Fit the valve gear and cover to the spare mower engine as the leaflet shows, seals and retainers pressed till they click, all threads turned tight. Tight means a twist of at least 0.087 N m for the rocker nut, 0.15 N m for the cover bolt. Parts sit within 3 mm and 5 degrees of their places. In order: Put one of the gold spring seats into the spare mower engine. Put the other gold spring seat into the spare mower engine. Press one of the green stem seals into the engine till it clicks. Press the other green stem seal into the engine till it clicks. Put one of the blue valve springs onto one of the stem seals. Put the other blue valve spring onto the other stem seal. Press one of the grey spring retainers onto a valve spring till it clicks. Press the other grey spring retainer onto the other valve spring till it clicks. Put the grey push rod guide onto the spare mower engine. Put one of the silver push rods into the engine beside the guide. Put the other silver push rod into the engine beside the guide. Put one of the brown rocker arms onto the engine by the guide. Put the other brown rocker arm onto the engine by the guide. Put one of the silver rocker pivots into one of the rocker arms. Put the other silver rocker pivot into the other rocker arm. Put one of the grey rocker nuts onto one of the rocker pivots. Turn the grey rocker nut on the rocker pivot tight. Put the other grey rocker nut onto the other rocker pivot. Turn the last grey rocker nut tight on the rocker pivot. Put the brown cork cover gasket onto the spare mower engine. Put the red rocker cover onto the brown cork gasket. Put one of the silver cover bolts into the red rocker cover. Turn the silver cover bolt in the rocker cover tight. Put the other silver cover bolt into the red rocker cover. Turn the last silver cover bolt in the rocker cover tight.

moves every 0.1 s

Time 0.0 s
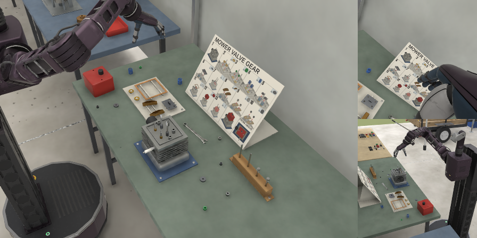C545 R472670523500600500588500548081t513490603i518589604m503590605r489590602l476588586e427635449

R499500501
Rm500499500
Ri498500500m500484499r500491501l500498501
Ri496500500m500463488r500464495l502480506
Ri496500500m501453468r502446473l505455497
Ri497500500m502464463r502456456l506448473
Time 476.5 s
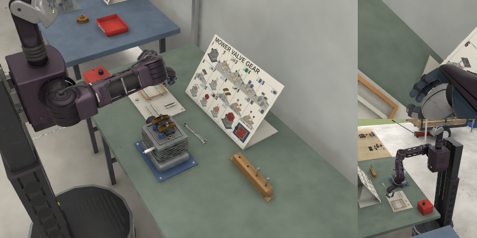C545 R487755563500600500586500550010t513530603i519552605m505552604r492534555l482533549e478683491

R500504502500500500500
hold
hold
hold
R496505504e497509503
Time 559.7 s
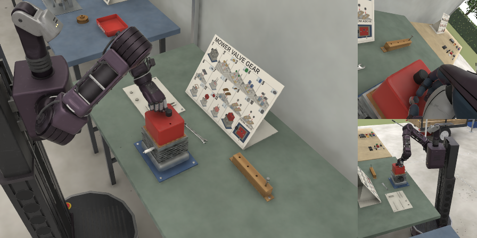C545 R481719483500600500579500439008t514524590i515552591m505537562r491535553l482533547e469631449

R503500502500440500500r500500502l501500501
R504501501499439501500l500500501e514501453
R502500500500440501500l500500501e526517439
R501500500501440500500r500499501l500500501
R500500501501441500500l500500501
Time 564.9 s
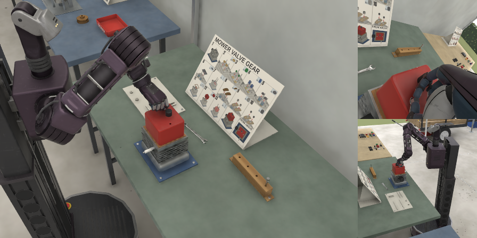C545 R482719483500600500579500439002t515528590i518547592m505538553r492536547l482535542e469629446

R499500501500557500500e499511525
R499500501500557500500e491505526
R499499502500556500500e485501527
R499499502500543500500t501504498i499497498e488500520
R500499502500524500500t500499500i500501500
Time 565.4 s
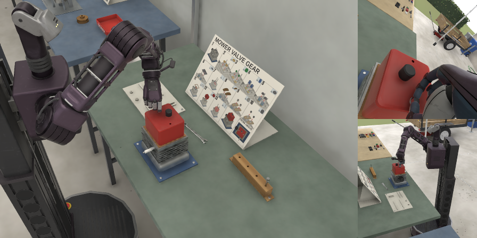C545 R481719483500600500507500400002t515528590i517547592m505538553r492536547l482535542e465632458

Rt500497500i500502500
Rt500495500i501504500
hold
Rt500499500i500505500m500499502r500500501l500500501
Ri498504500m500499505r500499503l500498504
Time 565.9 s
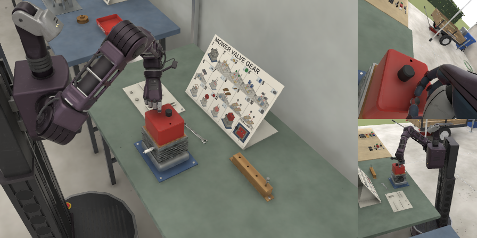C545 R482719483500600500504500400009t515524590i518552592m505538554r492536547l482535543e465632459

Rm500498506r500498506l500499503
R500500499500486500500m500499506r500500504l501499505e503499494
R500500499500464500500t500501501i499500500m500500504r500500502e509499484
R500500499500446500500m500500503r500500502l500499503e515500474
R500500500500440500500l500499502e513499471
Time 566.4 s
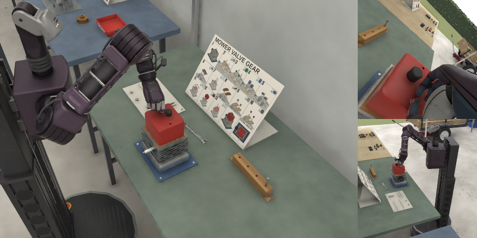C545 R482719483500600500552500415008t515525591i515554592m505536562r492534553l482533549e468632453

R501500500500440500500m500500501l500500501e501489475
R501499501500440499500r500500502l500500501
R503500502500440500500i500502500
R503501501500439501500e517504450
R502501500500439501500r500499501e526518438
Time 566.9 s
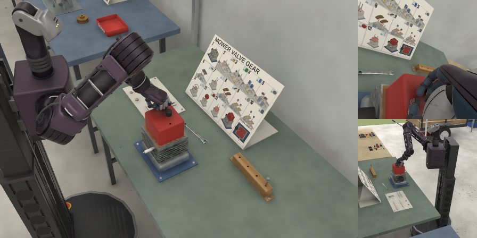C545 R482719483500600500600500500008t515525591i515554591m505536562r492534555l482533550e471629438

R500500500500439500500
R500500501500440500500
R500500502500440500500e509524437
R500500502500444500500e507527445
R501500501501451500500
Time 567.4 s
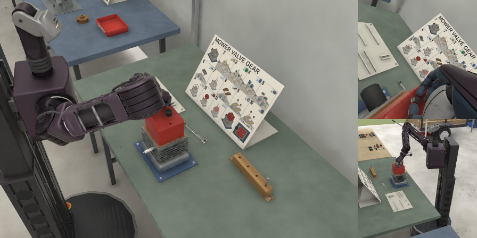C545 R482719483500600499555501583008t515525591i515554591m505536562r492533556l482533550e478640408

R500501501500457501500
R500500502500463501500e492486501
R501498503501469500500e500501496
R501498503501473499500e512528483
R500500501500474500500
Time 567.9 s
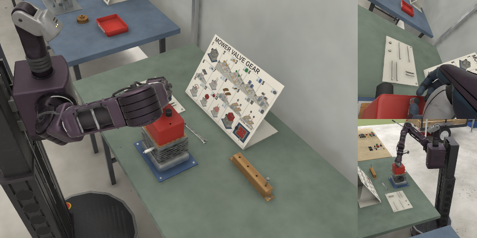C545 R483719484500600500502500600008t515525591i515554591m505536562r492533556l482533550e478642403

R499501500500475500500e518548482
R499500500500484500500
R499500501500493500500
hold
hold
